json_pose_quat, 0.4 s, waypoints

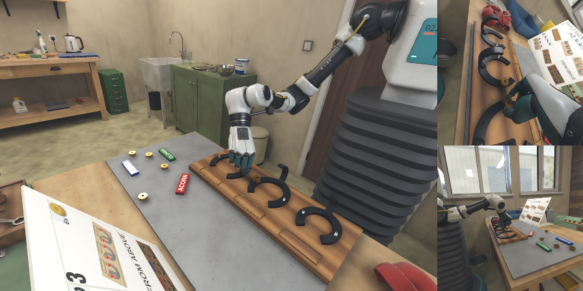R 453 -294 52, 0 0 -100, 63 78 0, 10, tips 12 29 124, 17 61 125, 7 45 70, -10 41 61, -22 41 56. Base. Camera 910 15 447, -64 -59 -50, -70 71 5
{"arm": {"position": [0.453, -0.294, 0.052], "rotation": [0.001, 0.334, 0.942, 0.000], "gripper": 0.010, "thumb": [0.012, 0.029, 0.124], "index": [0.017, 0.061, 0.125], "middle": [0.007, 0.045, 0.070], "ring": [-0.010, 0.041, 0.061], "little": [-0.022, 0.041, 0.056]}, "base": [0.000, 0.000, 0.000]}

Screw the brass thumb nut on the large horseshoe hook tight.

{"arm": {"position": [0.452, -0.294, 0.053], "rotation": [-0.001, 0.333, 0.943, 0.000], "gripper": 0.016, "thumb": [0.017, 0.024, 0.124], "index": [0.014, 0.067, 0.125], "middle": [0.007, 0.045, 0.069], "little": [-0.021, 0.041, 0.054]}}
